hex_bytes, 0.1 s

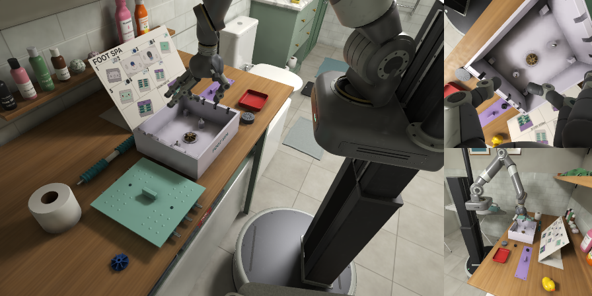R -30 556 824, -4 100 -1, -96 -4 -29, 49, tips 0 -45 172, 30 124 157, 0 27 160, -30 124 157. Base. Camera 731, 4 69 72, 100 -6 0

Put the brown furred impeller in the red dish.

8258C783A809803781C4D8008317DE800800800800800800800800800800800800
